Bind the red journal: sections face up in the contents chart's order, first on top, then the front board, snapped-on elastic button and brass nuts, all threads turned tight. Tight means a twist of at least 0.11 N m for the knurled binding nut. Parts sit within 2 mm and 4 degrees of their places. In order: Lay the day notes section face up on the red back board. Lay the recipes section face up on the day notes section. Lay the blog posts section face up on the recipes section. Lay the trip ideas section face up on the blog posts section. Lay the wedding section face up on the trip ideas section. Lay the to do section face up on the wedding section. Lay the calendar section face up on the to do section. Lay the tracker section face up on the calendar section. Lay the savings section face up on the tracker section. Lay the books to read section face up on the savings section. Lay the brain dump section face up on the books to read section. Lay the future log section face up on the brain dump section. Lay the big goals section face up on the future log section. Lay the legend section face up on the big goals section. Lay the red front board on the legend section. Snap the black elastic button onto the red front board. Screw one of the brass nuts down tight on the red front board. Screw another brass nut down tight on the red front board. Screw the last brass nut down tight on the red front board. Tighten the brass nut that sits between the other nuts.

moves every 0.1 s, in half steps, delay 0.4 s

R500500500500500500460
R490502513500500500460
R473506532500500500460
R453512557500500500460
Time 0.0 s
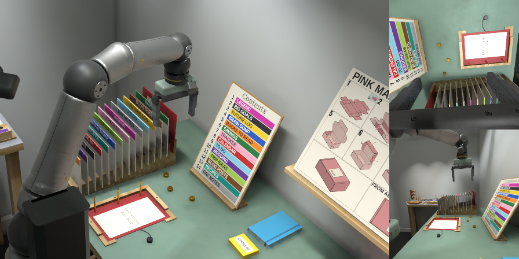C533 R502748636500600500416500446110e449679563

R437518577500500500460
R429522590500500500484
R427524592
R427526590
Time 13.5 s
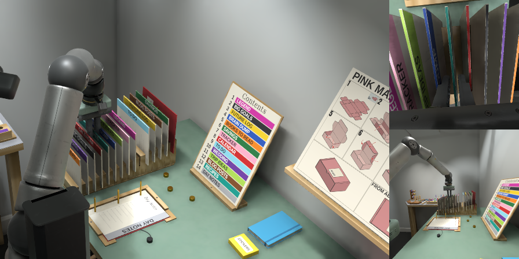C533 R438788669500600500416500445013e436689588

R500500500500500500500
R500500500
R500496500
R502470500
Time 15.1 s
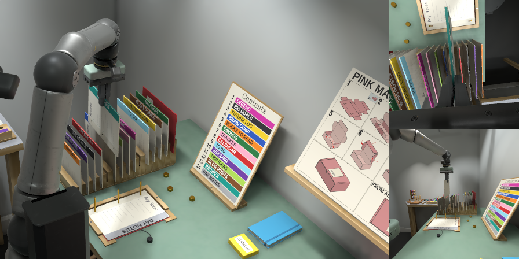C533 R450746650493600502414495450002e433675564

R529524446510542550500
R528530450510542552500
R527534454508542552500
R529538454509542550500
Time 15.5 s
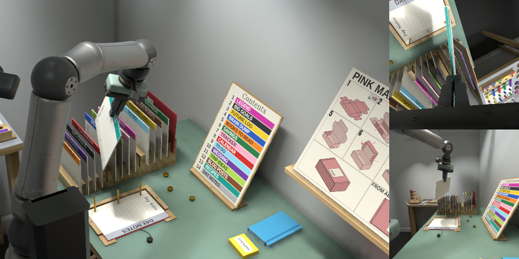C533 R458747635461591516410465475002e435672552

R529544454509540548500e551512496
R529554456511540548500
R531562458511540548500
R530572462509538546500
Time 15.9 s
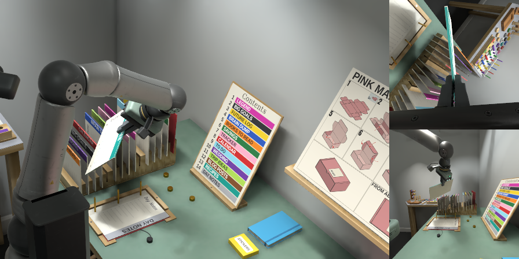C533 R464753624438568539426433499002e439672548

R528586466507534544500
R522598473506530539500
R517608480505526531500
R510610489505520523500
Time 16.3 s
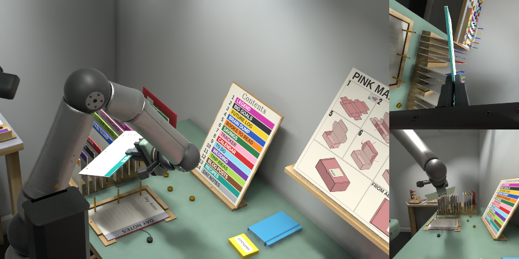C533 R471766614434539564457410511002e453676548

R507604495502512514500
R502578498501506508500
R500548500
R500522502
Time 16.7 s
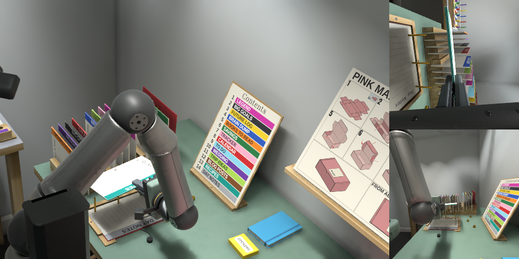C533 R476789608443518580486402512002e477690552

hold
hold
hold
hold
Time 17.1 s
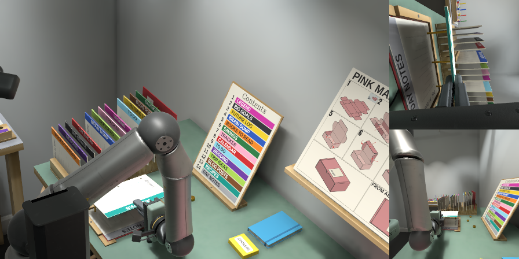C533 R476804608445514583492401512002e492706556

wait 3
R500504498
R500508498
R500510500
R500510500
R500510500
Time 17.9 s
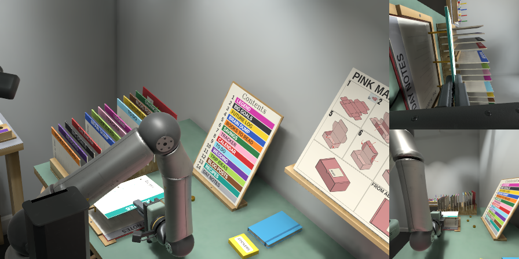C533 R476804608445514582492401512002e492707556

R500510500
R500510500
R500510500
R500510500
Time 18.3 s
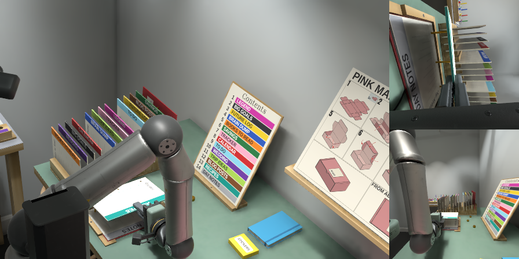C533 R476806608445514583492401512002e494709556

R500508500
hold
hold
hold
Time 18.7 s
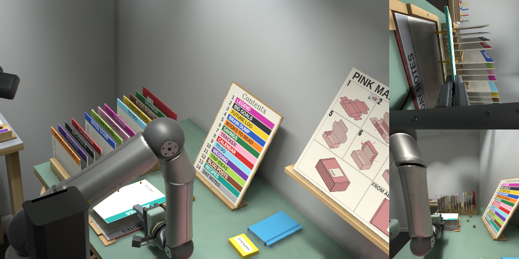C533 R476809608445514582492401512002e495711557

R500500500500500500540
R500500500500500500540
R500500500500500500540
R500498500502500500536
hold
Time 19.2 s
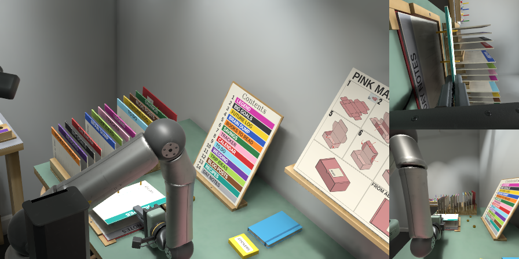C533 R476809608445514582492401512002e496711557

hold
R508498487
R521492467
R526468464499496496500
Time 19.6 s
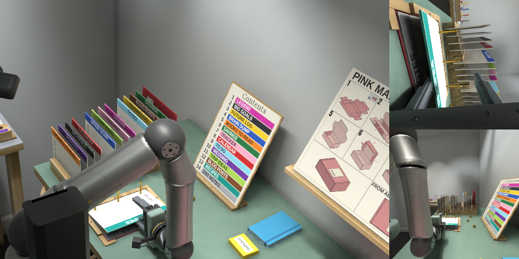C533 R476809608445514583492401511079e496712557

R519430481496490487500
R509406509495482477500
R504402537495474469500
R505408557494468463500
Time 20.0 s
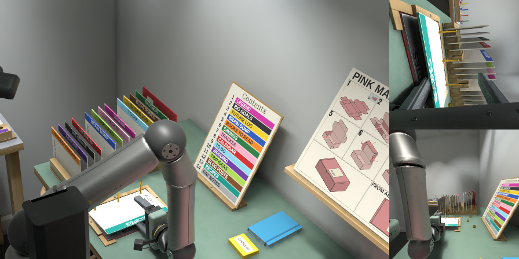C533 R478808605445514583492401511079e496711555

R503414569492466458500
R505422576492466458500
R506428578492466458500
R508436582493464456500
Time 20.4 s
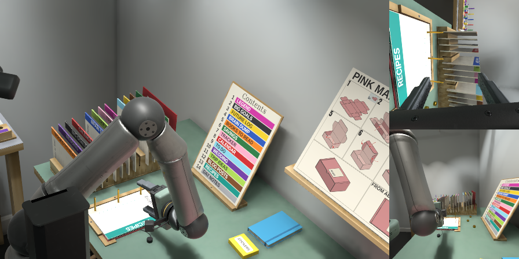C533 R481790606438526574474404513079e480693554

R509444584493462454500
R511450587493462454500
R511456589493462454500
R510464591493462452500
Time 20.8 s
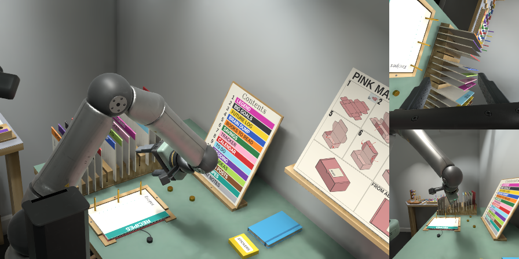C533 R483772622434552554442419507079e462682557

R510470595493462452500
R509474597493462452500
R509480599491462452500
R505488602491464452500
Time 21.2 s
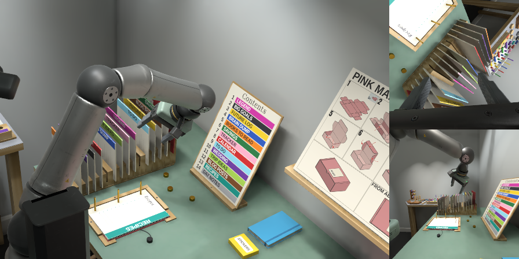C533 R485761641444577531418444490079e456683566

R498496605493464454500
R491504596494468463500
R486514575496478473500
R487516547498490486500
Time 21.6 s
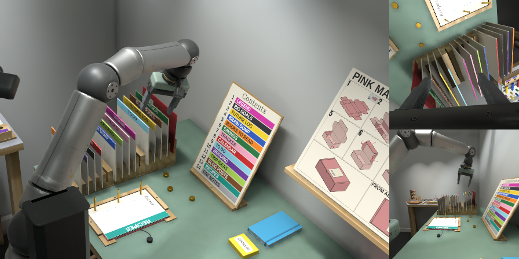C533 R487754663469594512409475466079e454690582

R493506519501496494500
hold
R502500498
hold
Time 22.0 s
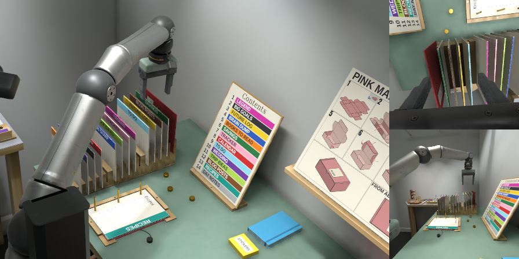C533 R486755683496600503416498446079e450705600

R500502500500500500460
R500500498500500500460
R500500500500500500460
R500500500500500500473
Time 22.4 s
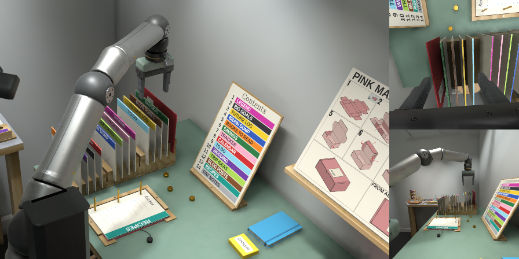C533 R485756686498600503417500445079e449707602

hold
hold
R494506511
R481516529
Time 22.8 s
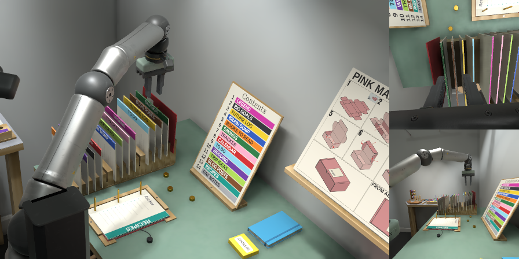C533 R485756686498600503417500445016e449707602

R471538542
R469566544
R479578533
R489572517
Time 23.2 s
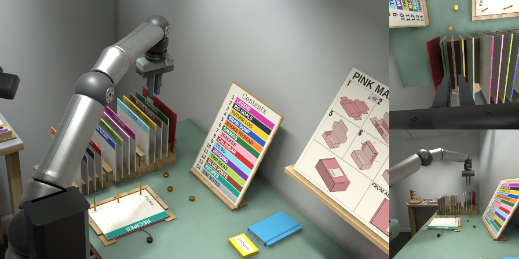C533 R484756687498600503417500445013e449708603

R497556506
R500546502
R500532500
hold
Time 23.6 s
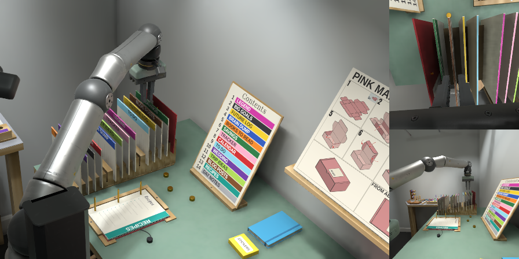C533 R479769695498600503417500445013e448716609

hold
hold
hold
R500500500500500500487
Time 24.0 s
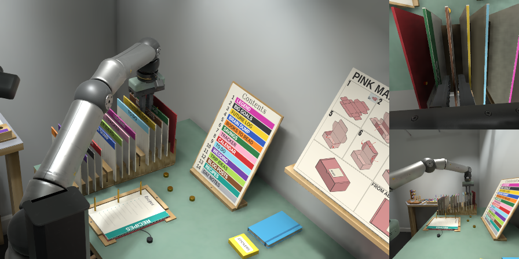C533 R478780696498600503417500445013e447717610

hold
hold
hold
R502486500
R502460498
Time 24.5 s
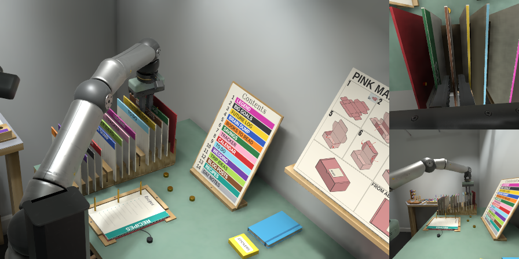C533 R478780696498600503417500445002e447717610

R505426493
R511396483
R518384472
R524386459
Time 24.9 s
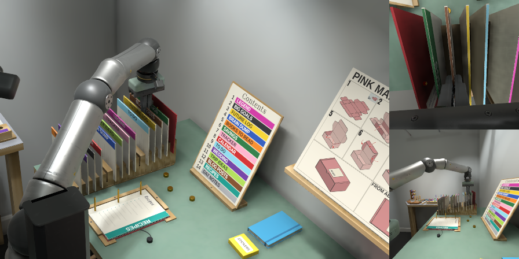C533 R478778696498600503417500445002e447717610

R533398444499502504500
R538412427501506506500
R534436412502514514500
R518460399506522527500
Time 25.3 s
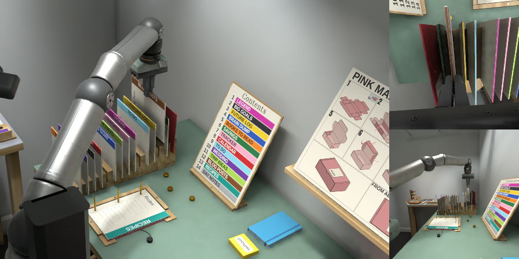C533 R481755691498600503417501445002e450713606

R505486400508530538500
R491502403507536544500
R483514412507538546500
R480520418509538548500
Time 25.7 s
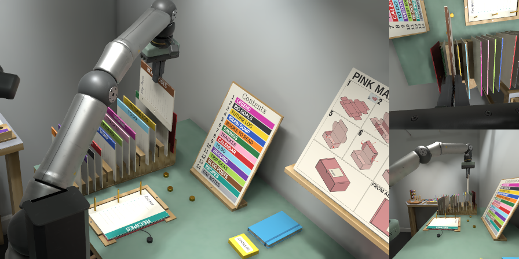C533 R488738677492600504414496450002e452702596

R480524420509538548500
R480530422509538548500
R481536424509538548500
R483542427507538546500
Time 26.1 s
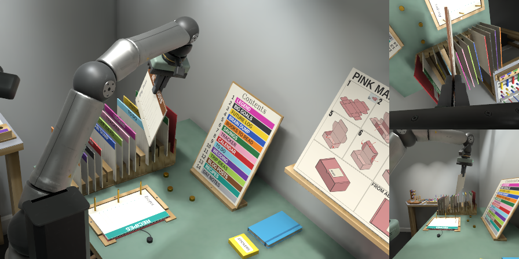C533 R487738656465592517409470472002e453685574

R484550431507536546500
R484556431509536546500
R488564433509536544500
R489572438508534542500
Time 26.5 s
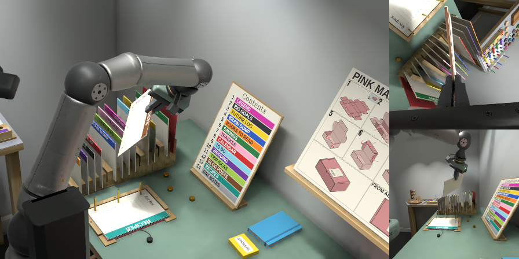C533 R482745638442572538421439494002e451678558

R490580444506532539500
R492590448506530537500
R493598456507526535500
R495608467506522529500e605568514
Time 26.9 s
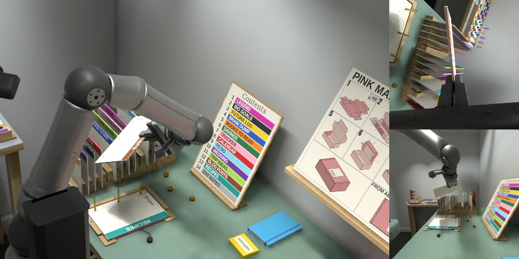C533 R479757623436546561447416509002e453677552

R497610477505518523500
R498606488503514517500
R497590495500510510500
R498562498
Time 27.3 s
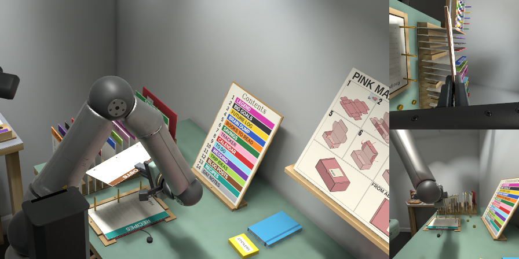C533 R477777612442524578477404512002e468684553

R500532500500500502500
R500512500
R500502500500500500500
hold
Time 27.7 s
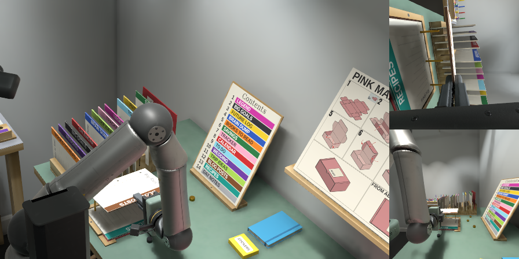C533 R476800608448514584492401511002e489703557

hold
hold
hold
hold
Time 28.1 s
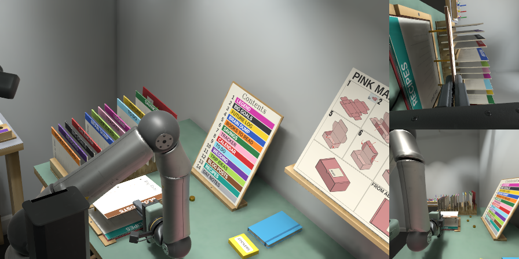C533 R476804608448514585492401512002e492707558

R500500500
R500504498
R502508498
R502508500
R500508500
R500510500
R500510500
R500510500
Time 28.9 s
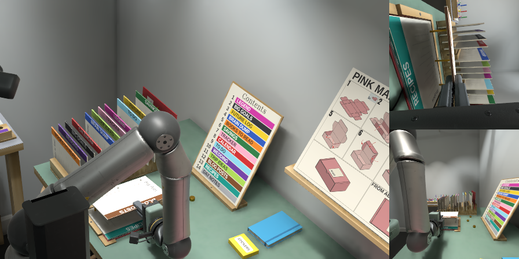C533 R476805608448514585493401512002e492707558

R500510500
R500510500
R500508500
hold
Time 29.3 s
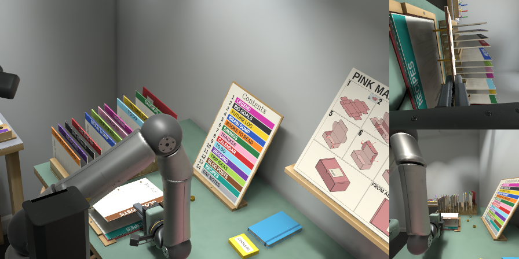C533 R477807608448514585492401512002e494709558

hold
hold
R500500500500500500540
R500500500500500500540
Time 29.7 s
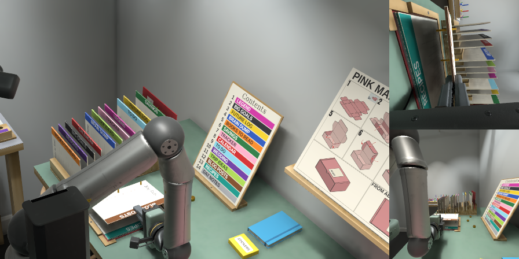C533 R477809608448514585492401512002e495711559

R500500500500500500540
R500500500500500500537
hold
hold
R506496489
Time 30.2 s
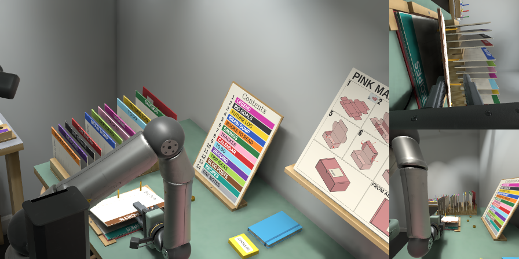C533 R477809608448514585492401512043e495711559

R519492467
R522472461499496496500
R516436476498490488500
R500410500495482479500
